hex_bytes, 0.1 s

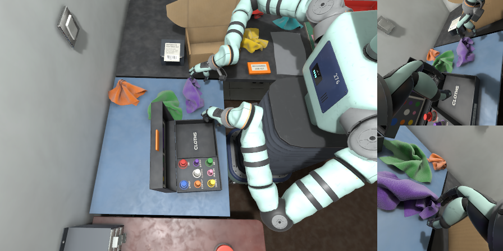R 63 804 578, -5 100 1, -98 -5 20, 46, tips 13 10 105, 18 68 105, 3 69 105. L 105 697 311, 0 100 0, 82 0 -57, 30, tips 13 -18 104, 17 -60 105, 4 -60 106. Base. Camera 870, 2 92 39, 100 -2 0

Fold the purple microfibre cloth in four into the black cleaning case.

8088028278008008006D0800800800800800800800800800800800800800800800A2A800800800800800800800800800800800800
